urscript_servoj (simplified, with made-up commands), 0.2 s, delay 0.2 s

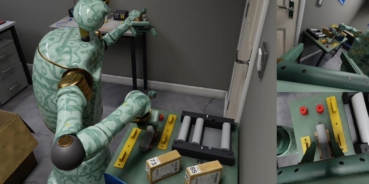R joints 119 88 -104 143 -107 73 -38, 392 -252 65, 20 40 -90, 94 -35 5, 43. L joints 8 57 40 115 -72 99 -70, 409 331 237, 25 -95 -17, -95 -28 17, 110. Torso joints 182. Base. Camera 358 -1017 760, 0 83 -56, 100 -3 -4
right: servoj([2.0717, 1.5340, -1.8205, 2.4876, -1.8695, 1.2827, -0.6549])
right: rq_move(155)
left: servoj([0.1468, 1.0028, 0.6939, 2.0021, -1.2491, 1.7303, -1.2191])
left: rq_move(0)
set_torso([0.182])
set_base([0.000, 0.000, 0.0000])

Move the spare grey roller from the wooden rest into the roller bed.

right: servoj([1.9935, 1.5330, -1.8675, 2.4708, -1.9255, 1.1931, -0.6536])
set_base([0.000, 0.000, 0.0003])
